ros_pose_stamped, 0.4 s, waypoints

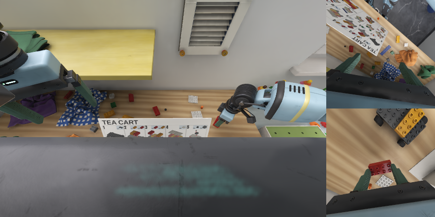R 388 -308 90, 1 1 -100, -80 60 0, 57. L 258 233 403, 0 -1 -100, -40 92 -1, 110. Base. Head 0 57. Camera 118 0 621, 55 0 -84, 0 -100 0
right_pose: {position: {x: 0.3883, y: -0.3084, z: 0.0902}, orientation: {x: -0.447, y: 0.895, z: 0.002, w: 0.007}}
right_gripper: {position: 0.0567}
left_pose: {position: {x: 0.2585, y: 0.2326, z: 0.4028}, orientation: {x: 0.203, y: -0.979, z: 0.003, w: 0.000}}
left_gripper: {position: 0.1100}
base: {forward: 0.0000, left: 0.0000, turn_left: 0.000}
head: {pan: 0.001, tilt: 0.994}

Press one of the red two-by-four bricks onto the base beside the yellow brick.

right_pose: {position: {x: 0.2792, y: -0.3495, z: 0.1045}, orientation: {x: -0.639, y: 0.769, z: 0.002, w: 0.001}}
right_gripper: {position: 0.0417}
left_pose: {position: {x: 0.2584, y: 0.2330, z: 0.4028}, orientation: {x: 0.205, y: -0.979, z: 0.002, w: -0.003}}
base: {forward: 0.0003, left: 0.0004, turn_left: 0.000}
head: {pan: 0.002, tilt: 0.992}
